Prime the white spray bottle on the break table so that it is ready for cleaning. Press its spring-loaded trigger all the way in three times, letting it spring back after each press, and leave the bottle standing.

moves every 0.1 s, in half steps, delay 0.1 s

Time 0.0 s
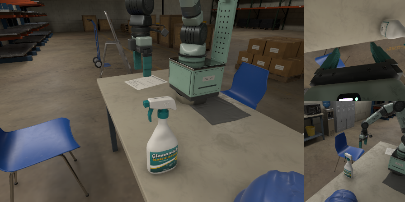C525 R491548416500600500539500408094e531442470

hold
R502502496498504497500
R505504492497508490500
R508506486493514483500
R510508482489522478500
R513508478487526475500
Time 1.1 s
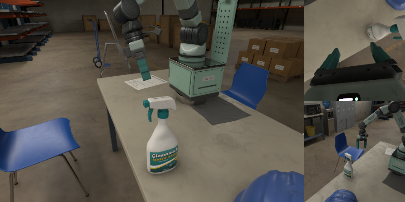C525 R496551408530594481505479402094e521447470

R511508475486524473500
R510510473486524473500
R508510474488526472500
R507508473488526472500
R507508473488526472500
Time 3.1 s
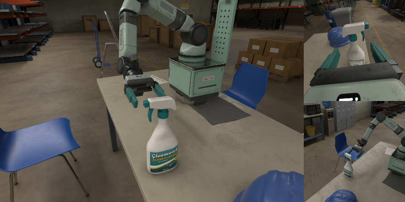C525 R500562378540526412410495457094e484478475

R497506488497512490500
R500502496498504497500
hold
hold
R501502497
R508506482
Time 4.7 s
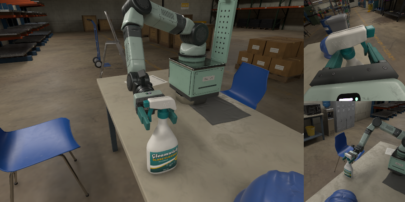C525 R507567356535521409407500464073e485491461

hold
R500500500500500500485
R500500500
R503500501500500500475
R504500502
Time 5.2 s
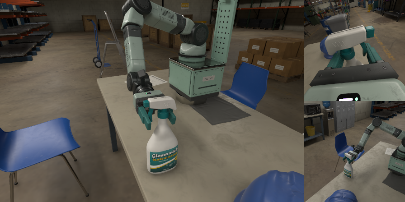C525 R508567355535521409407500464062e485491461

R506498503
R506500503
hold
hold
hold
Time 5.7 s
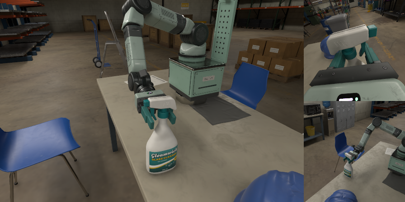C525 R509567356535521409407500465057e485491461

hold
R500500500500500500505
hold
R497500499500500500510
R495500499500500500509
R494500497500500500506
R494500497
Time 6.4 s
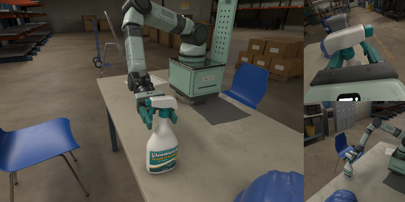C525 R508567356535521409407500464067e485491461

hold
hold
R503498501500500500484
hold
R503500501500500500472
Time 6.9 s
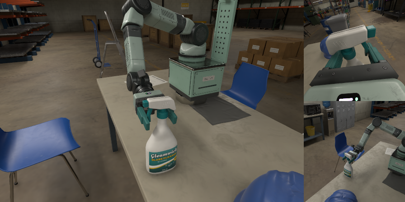C525 R508567356535521409407500464072e485491461

R505500501
R506500503
hold
hold
hold
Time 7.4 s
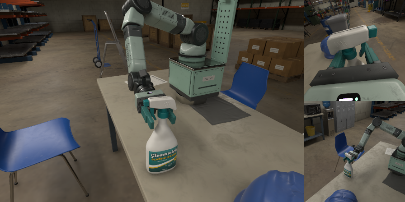C525 R508567356535521409407500464057e485491461

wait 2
R500500500500500500505
hold
R497500499500500500510
R494500497500500500509
R494500497500500500506
R496500498
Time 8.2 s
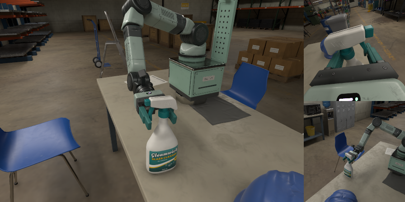C525 R508567356535521409407500464067e485491461

hold
hold
R501500502498500501485
R503500501
R505500501500500500472
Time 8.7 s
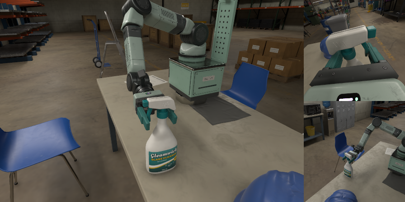C525 R507567356535520409407500464070e485492461

R506500503
R504498502
R503498501
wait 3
R500498500500500500506
hold
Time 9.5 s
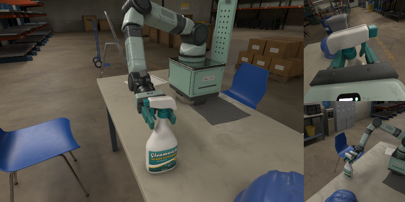C525 R509567356535521409407500464056e485491461

R496498498500500500510
R494498497
R492500498500500500506
hold
hold
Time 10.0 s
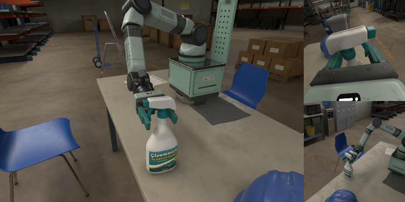C525 R508567355535521409407500464074e485491461

hold
R498504501500500500521
R497510499
R496512498
hold
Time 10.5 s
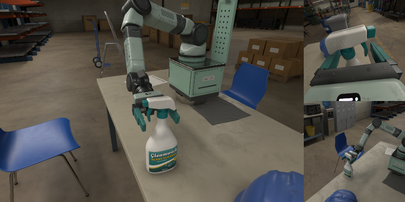C525 R507568355535521409407500464094e485492461

hold
hold
R495498515
R489496532
R478490557
R473482572
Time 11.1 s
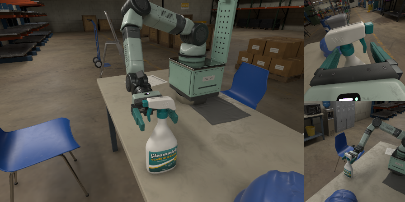C525 R506568358535521409407500464094e484492463

R467466585
R469450586500500500500
R472444575
R478450557
R489468532
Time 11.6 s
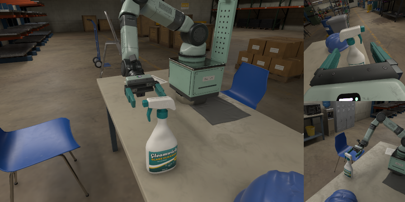C525 R498558379534521408406500465094e482479478

hold
hold
R500500500
hold
hold
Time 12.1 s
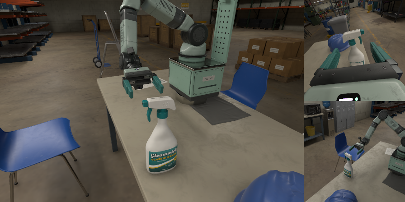C525 R497554383535521408406500465094e484475482

hold
hold
hold
hold
hold
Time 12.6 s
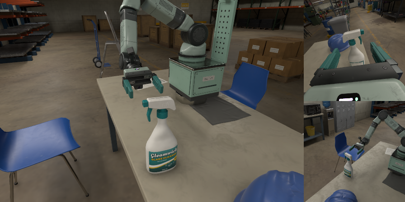C525 R497554383535521408406500465094e484475482

done
